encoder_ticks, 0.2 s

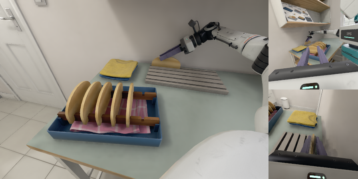R joints 120 76 -122 49 -31 73 -75, 552 -567 78, 64 51 -58, 63 -78 0, 23. L joints 107 56 -116 73 13 83 82, 492 178 179, -13 -99 -1, -99 13 0, 35. Torso joints 132. Base. Head -37 38. Camera 139 -52 334, 63 -47 -61, -60 -80 0
3412,2914,659,2608,1699,2881,1198,23,3262,2684,728,2881,2197,2996,2976,35,132,0,0,2048,1628,2479

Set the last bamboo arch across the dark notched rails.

3393,2922,660,2620,1707,2863,1187,23,3262,2684,728,2881,2197,2996,2975,35,132,0,0,2048,1628,2479
